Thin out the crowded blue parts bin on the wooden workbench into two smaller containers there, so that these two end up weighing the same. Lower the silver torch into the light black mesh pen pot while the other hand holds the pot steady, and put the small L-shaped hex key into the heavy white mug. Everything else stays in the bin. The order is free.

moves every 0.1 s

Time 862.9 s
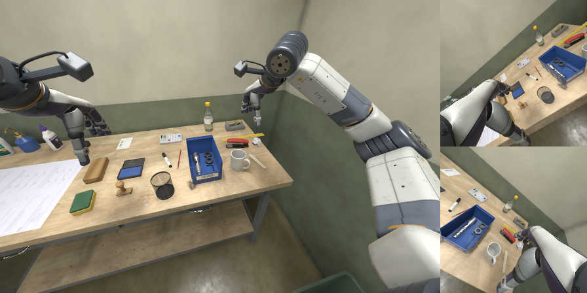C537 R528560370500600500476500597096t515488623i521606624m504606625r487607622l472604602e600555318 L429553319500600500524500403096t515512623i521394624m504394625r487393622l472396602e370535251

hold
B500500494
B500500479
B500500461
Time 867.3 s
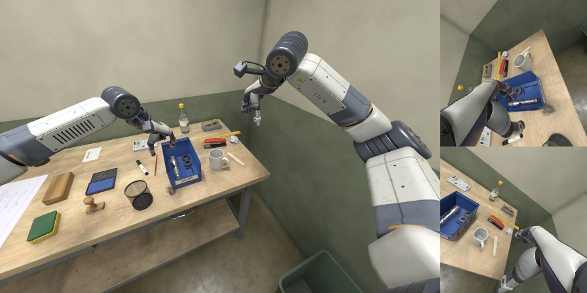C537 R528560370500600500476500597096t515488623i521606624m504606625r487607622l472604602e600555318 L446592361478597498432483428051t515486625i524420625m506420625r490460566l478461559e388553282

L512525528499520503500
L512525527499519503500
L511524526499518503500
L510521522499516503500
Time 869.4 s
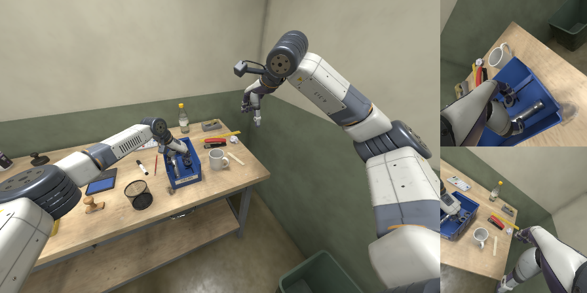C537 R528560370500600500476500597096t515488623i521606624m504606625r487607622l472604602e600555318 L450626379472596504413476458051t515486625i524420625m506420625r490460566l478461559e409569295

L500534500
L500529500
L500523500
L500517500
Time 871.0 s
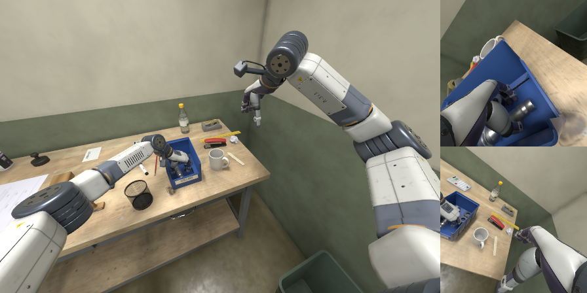C537 R528560370500600500476500597096t515488623i521606624m504606625r487607622l472604602e600555318 L452641380487599503412490454041t514485625i524429625m506430625r490460566l478461559e411581294

L500502502500498490500i500504500m501505500
L499502501500498492500i500504500m501505500
L500501501500499495500i500504500m500505500
L501500501500499497500i500504500m500505500
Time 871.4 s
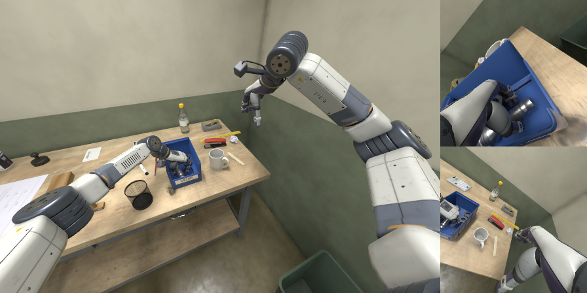C537 R528560370500600500476500597096t515488623i521606624m504606625r487607622l472604602e600555318 L452642380496600502412498452035t515485625i524434625m506436625r490460566l478461559e410583293

Li500504500m500505500
Li500504500m500505500
Li500505500m500505500
Li500505500m500505500
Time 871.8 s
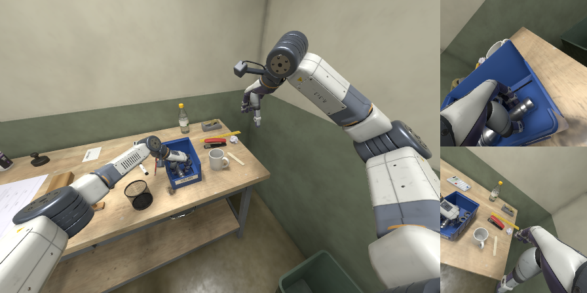C537 R528560370500600500476500597096t515488623i521606624m504606625r487607622l472604602e600555318 L452642380497600502412499452030t515485625i524439625m506441625r490460566l478461559e410584293

Li500505500m500505500
Li500505500m500503500
Li500505500m500500499
Lt501494500i500501500m500502499
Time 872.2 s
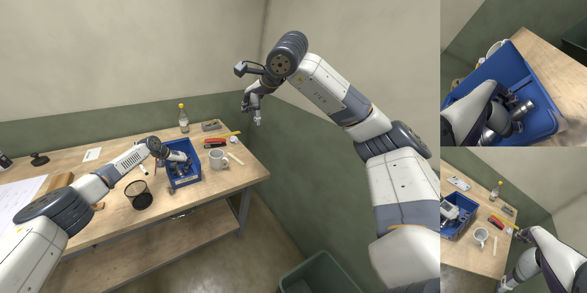C537 R528560370500600500476500597096t515488623i521606624m504606625r487607622l472604602e600555318 L452642380497600502412499452028t514486625i524444626m507444625r490460566l478461559e410584293

Lt502478496i498506497m499508496r500500498l501500499
Lt503464491i497513494m499515493r500500497l501500497
Lt504455484i496520490m498520488
Lt504458485r500500497
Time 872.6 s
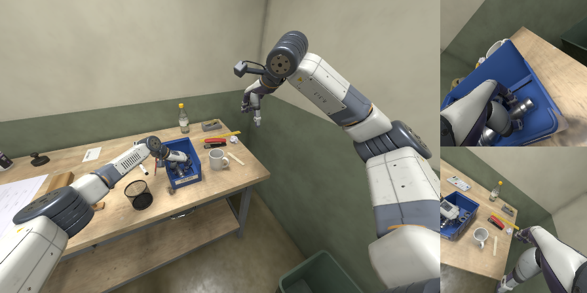C537 R528560370500600500476500597096t515488623i521606624m504606625r487607622l472604602e600555318 L452642380497600502412499452022t515481624i519444625m508445625r490460564l479461557e410584292

Lt504457484i497522490m495522487r500500497l501500498
Lm498522488l501499498
Lt503458484r500500497l500499498
L500496499t502458484l500500498
